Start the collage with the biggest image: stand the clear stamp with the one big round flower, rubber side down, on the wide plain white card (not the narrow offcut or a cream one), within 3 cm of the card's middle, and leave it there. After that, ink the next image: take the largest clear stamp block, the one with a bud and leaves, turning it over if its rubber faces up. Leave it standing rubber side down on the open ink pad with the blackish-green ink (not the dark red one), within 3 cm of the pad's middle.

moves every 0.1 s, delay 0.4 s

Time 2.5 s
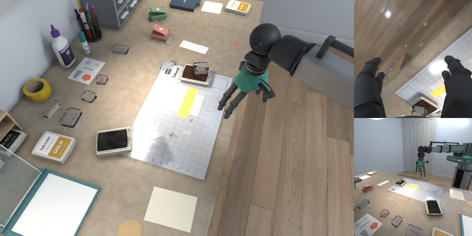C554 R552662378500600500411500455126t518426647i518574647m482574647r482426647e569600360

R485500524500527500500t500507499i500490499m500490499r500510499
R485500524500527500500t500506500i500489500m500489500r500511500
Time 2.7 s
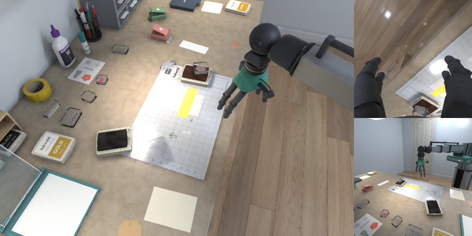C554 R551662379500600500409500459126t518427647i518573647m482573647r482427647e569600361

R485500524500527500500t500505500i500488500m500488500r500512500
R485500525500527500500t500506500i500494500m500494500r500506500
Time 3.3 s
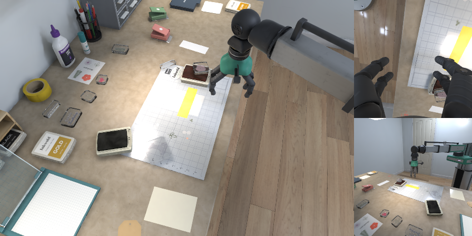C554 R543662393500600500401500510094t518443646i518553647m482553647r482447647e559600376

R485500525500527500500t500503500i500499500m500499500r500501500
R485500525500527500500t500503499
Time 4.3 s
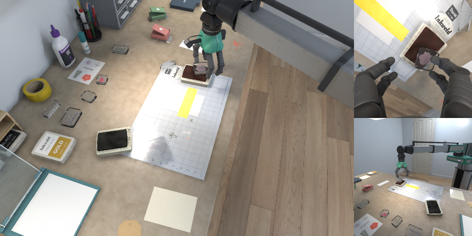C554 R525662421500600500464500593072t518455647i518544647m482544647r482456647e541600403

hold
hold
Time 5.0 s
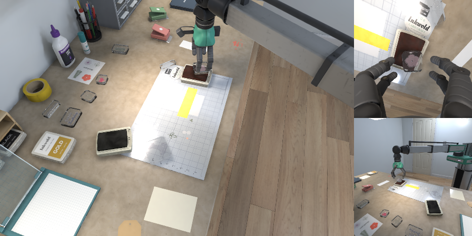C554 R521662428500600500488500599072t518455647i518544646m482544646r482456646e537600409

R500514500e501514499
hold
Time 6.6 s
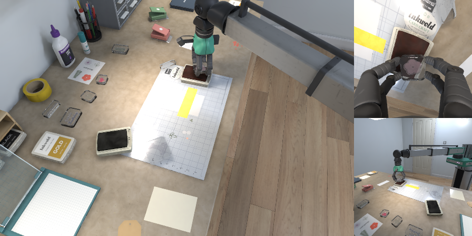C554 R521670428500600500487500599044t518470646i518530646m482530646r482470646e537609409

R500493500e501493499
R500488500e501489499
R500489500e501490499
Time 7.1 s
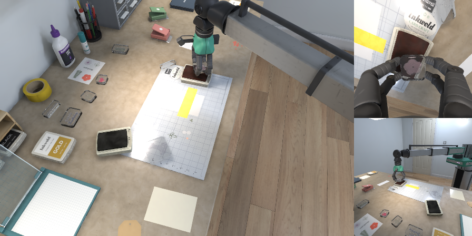C554 R521670428500600500487500599044t518470645i518530646m482530646r482470646e537608409

R496501492500498500500
R492500483500495500500
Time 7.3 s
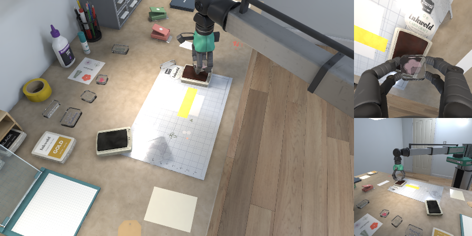C554 R521667428500600500487500599044t518470645i518530646m482530646r482470646e537606409

R488500473500492500500
R484500465500490500500
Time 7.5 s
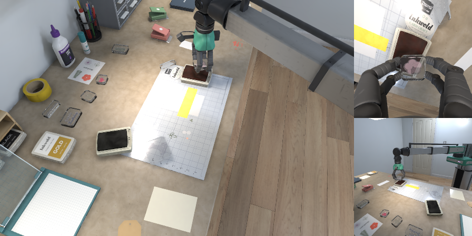C554 R521666428500600500487500599044t518470645i518530646m482530646r482470646e537605409

R481500459500489500500
R480500458500488500500
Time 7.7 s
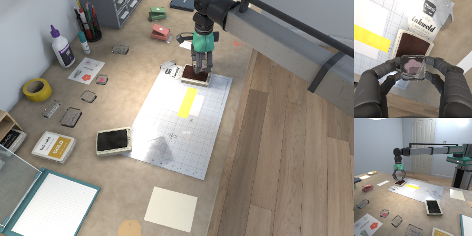C554 R520666425500600500484500599044t518470645i518530646m482530646r482470646e537605408

R481500460500489501500
R483500463500490501500
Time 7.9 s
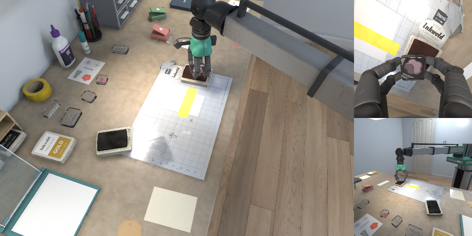C554 R517666419500600500477500597044t518470645i518530646m482530646r482470646e534605402

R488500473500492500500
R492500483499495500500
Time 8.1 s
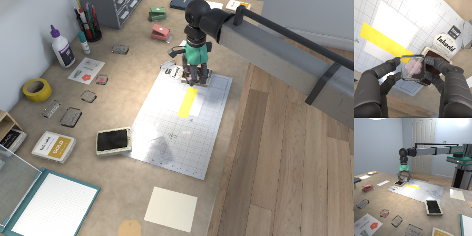C554 R513666409501600500469500595044t518470645i518530646m482530646r482470646e531605394

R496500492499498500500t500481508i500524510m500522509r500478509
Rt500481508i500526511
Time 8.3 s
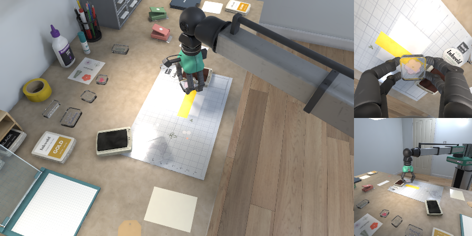C554 R508666400500600500461500592044t518470645i518530646m482530646r482470646e528605385

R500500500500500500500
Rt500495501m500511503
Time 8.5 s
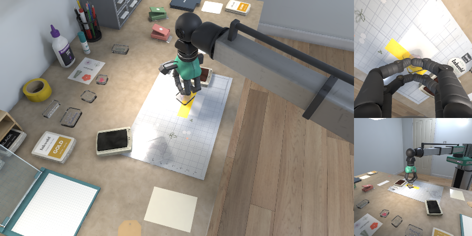C554 R506666395500600500456500590000t518492638i518502636m482505637r482495637e525605379

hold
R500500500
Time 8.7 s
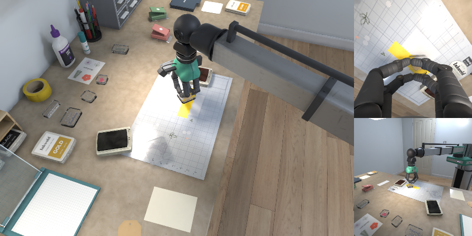C554 R505666393500600500455500589008t518484643i518509641m482511641r482489641e524605377

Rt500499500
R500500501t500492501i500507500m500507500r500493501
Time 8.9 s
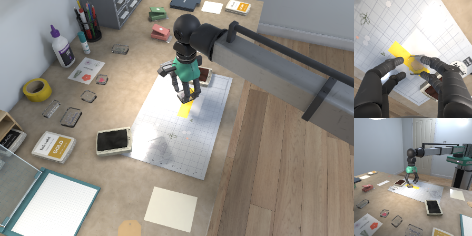C554 R505666393500600500455500589036t518473646i518525646m482525646r482475646e524605377

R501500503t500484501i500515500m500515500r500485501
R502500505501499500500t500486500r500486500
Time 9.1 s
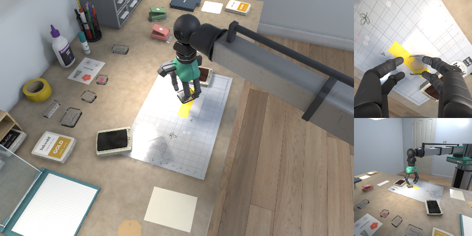C554 R505666393500600500455500589037t518474646i518527646m482527647r482473646e524605377

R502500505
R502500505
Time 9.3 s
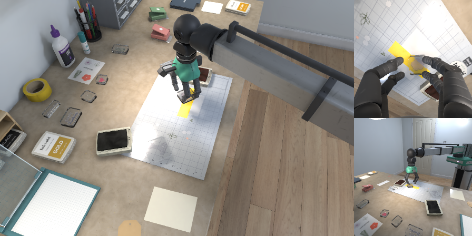C554 R505666394500600500455500589038t518473646i518527646m482528647r482473646e524605377

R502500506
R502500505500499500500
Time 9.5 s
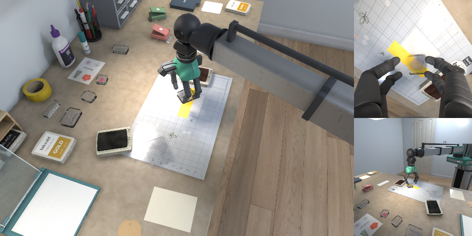C554 R506666394500600500455500589057t518463647i518536647m482536647r482464647e524605378

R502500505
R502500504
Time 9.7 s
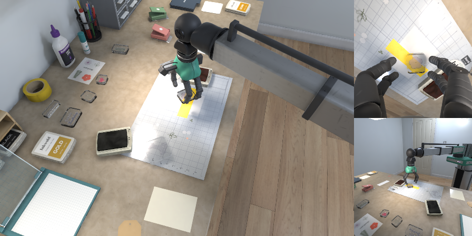C554 R506666395500600501454500589067t518458647i518541647m482541647r482459647e525605378

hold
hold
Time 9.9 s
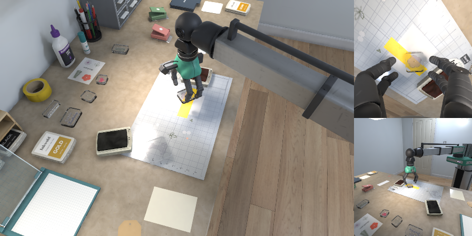C554 R507666397500600501454500589068t518458646i518542646m482542647r482458646e525605380

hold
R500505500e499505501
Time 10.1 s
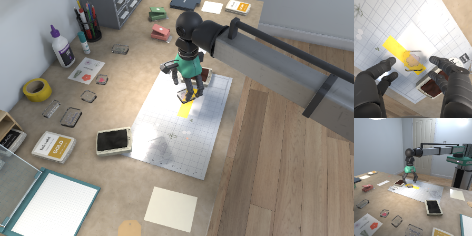C554 R507666398500600501453500588068t518458646i518542646m482542647r482458646e526605381

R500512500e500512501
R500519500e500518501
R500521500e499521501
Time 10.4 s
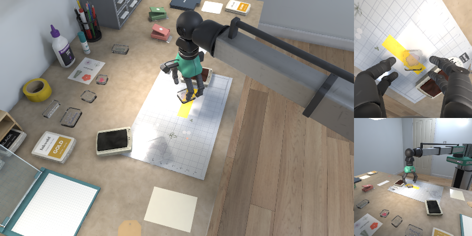C554 R507666398500600501453500588068t518458646i518542646m482542647r482458646e526605381

R500518500e499518501
R500509500e499509501
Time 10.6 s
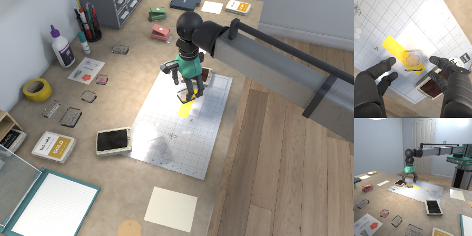C554 R507667398500600501453499588068t518458646i518542646m482542647r482458646e526606381

hold
hold
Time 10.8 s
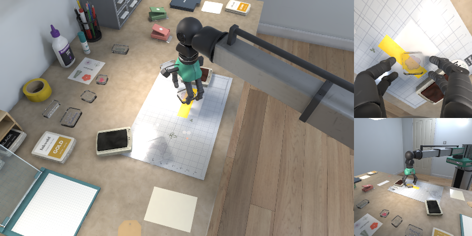C554 R507672398500600501453500588068t518458646i518542646m482542647r482458646e526610381

Rt500506500i500494500m500494500r500506500
Rt500512500i500488500m500488500r500512500
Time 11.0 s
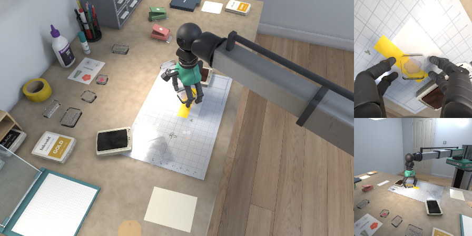C554 R507675398500600501453500588068t518458646i518542646m482542647r482458646e526614381

Rt500512500i500488500m500488500r500512500
Rt500503500i500495500m500495500r500505500
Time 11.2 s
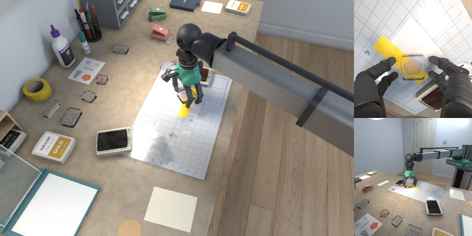C554 R507676398500600501453499588068t518458646i518542646m482542647r482458646e526614381

Rt500514497i500480495m500480495r500520495
Rt500527491i500463485m500463485r500537486
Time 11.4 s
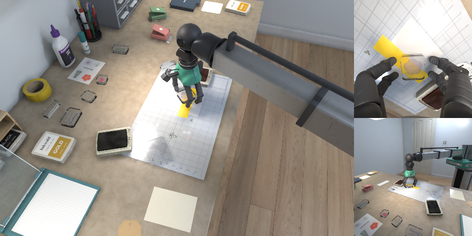C554 R507676398500600501453499588062t518461646i518539647m482539647r482461646e526614381

Rt500535485i500452476m500452476r500548476
hold
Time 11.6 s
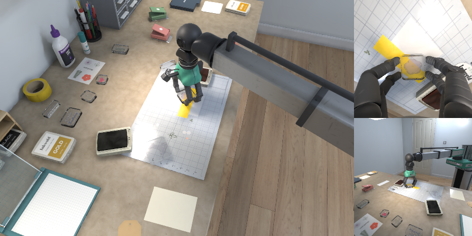C554 R507676398500600501453500588048t518468647i518532647m482533647r482468647e526614381

Ri500454477m500454477r500546477
hold
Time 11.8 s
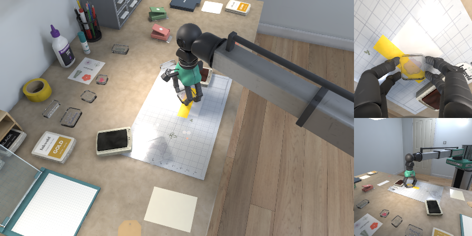C554 R507676398500600501453500588046t518469646i518531646m482531646r482469646e526614381

hold
R500497500e499497501
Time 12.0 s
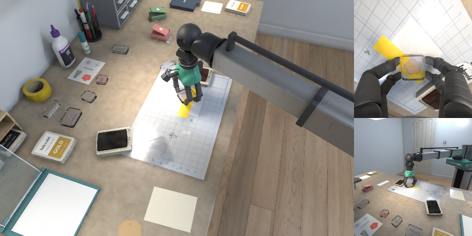C554 R507676398500600501453500588044t518470646i518530646m482530646r482470646e526614381

R500492500e499492501
R500490500e499491501
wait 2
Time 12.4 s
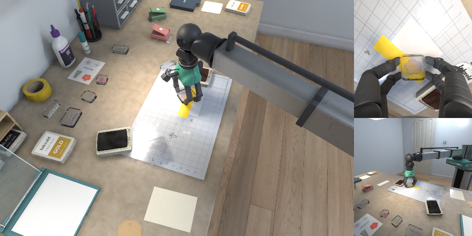C554 R507676398500600501453500588044t518470646i518530646m482530646r482470646e526614381

hold
R498500495499500500500
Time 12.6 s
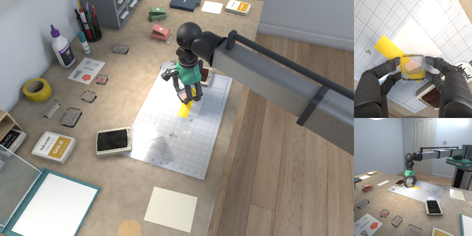C554 R507674398500600501453500588044t518470646i518530646m482530646r482470646e526613381

R496500490499501500500
R495500488
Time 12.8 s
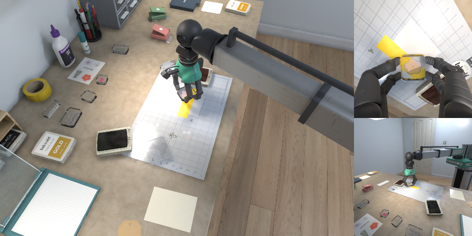C554 R507673398500600501453499588044t518470646i518530646m482530646r482470646e526611381

R496500490500501500500
R498500495
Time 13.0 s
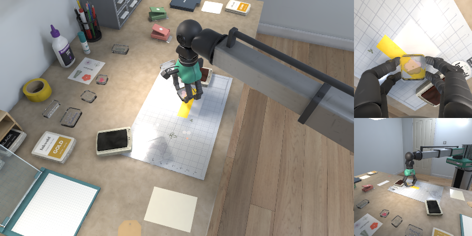C554 R507673398500600500453500588044t518470646i518530646m482530646r482470646e526611381

hold
hold
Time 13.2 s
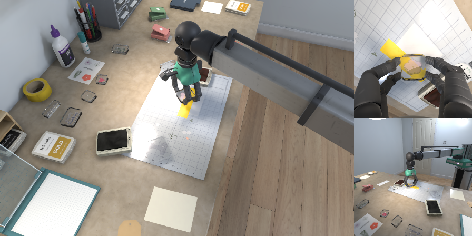C554 R506673395500600500454500589044t518470646i518530646m482530646r482470646e525611379

R500502500
R500506500e499506500
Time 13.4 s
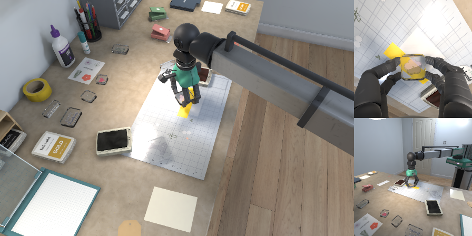C554 R505673393500600500455500589044t518470646i518530646m482530646r482470646e524611377

R500509500e499509500
R500508500e499508500
hold
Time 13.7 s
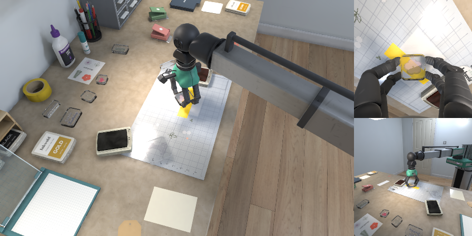C554 R505673393500600500455500589044t518470646i518530646m482530646r482470646e524611377

hold
hold
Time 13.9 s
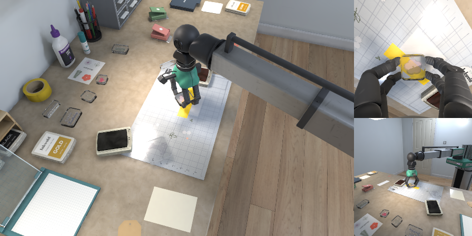C554 R505674393500600500455500589044t518470646i518530646m482530646r482470646e524613377

hold
Rt500519494i500472491m500472491r500528491
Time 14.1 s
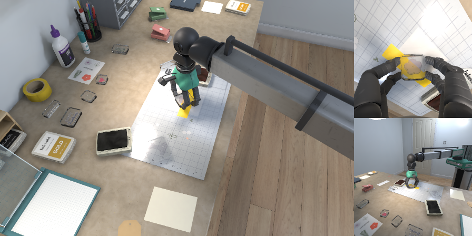C554 R505676393500600500455500589044t518470646i518530646m482530646r482470646e524614377

Rt500502500i500497500m500497500r500503500
Rt500499500i500501500m500501500r500499500
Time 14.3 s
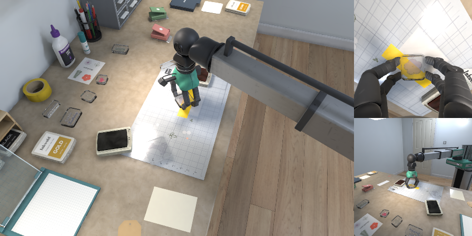C554 R505676393500600500455500589045t518470646i518531646m482531646r482470646e524615377

R500500500499500501500t500498500i500502500m500502500r500498500
R501500501496500506500t500497500i500503500m500503500r500497500
R502498501493500513500t500493500i500506500m500506500r500493500
R503494501490500520500t500484500i500515500m500517500r500483500
R502488498489500524500t500478500i500522500m500529499r500478500
R497483487489501523500t500481500i500520500m500522500r500480500
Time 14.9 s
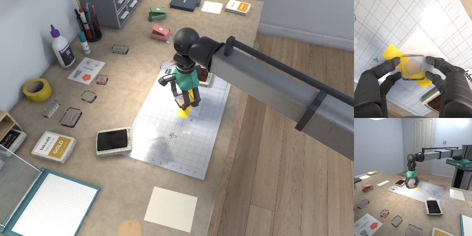C554 R505676393499600499455500589049t518468646i518533646m482533646r482468646e525615377

R490482474490502520500m500511500
R484483463492502516500
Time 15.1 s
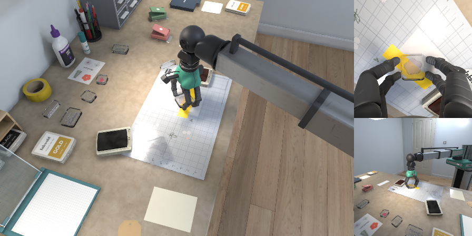C554 R505676393493600496455501589051t518466646i518534646m482533646r482467646e530615380

R482485457494501512500
R480486455495501511500
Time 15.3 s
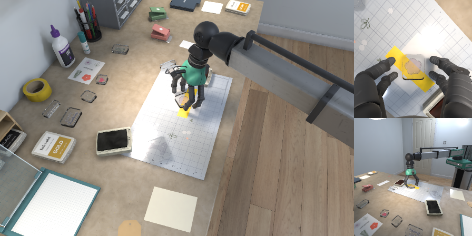C554 R505673393472595486455500589078t518452646i518546647m482548647r482453647e540615384

R480486455495502511500
R480485455495502511500
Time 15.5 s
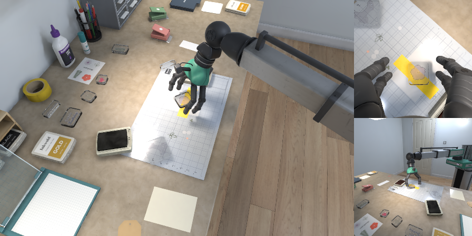C554 R503669387458588479456500590098t518443646i518557647m482560646r482443647e546615382

R480484456495502510500
R481484458495502510500
